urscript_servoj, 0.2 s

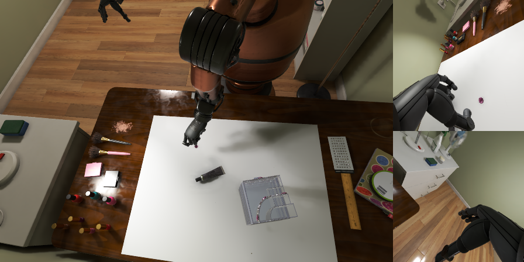R joints -45 64 -22 91 -70 17 98, 545 98 303, 0 0 -100, 100 0 0, 81, tips 13 -10 103, 18 89 104, 3 90 105, -11 90 102. L joints 72 62 3 123 1 -61 -25, 197 478 73, -9 7 -99, -60 -80 0, 31, tips 13 -9 93, 13 -68 92, 5 -37 63, -8 -34 55. Torso joints 291. Camera 81 797 817, 14 -43 -89, -99 -14 -9
servoj([-0.7858, 1.1181, -0.3882, 1.5910, -1.2274, 0.3018, 1.7156]) # right
rq_move(0) # right
set_thumb([0.013, -0.010, 0.103]) # right
set_index([0.018, 0.089, 0.104]) # right
set_middle([0.003, 0.090, 0.105]) # right
set_ring([-0.011, 0.090, 0.102]) # right
servoj([1.2647, 1.0819, 0.0563, 2.1407, 0.0126, -1.0604, -0.4425]) # left
rq_move(157) # left
set_thumb([0.013, -0.009, 0.093]) # left
set_index([0.013, -0.068, 0.092]) # left
set_middle([0.005, -0.037, 0.063]) # left
set_ring([-0.008, -0.034, 0.055]) # left
set_torso([0.291])

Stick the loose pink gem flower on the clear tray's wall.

servoj([1.2622, 1.1152, 0.0528, 2.1117, 0.0096, -1.0649, -0.4403]) # left
rq_move(198) # left
set_thumb([0.014, -0.019, 0.090]) # left
set_index([0.014, -0.059, 0.091]) # left
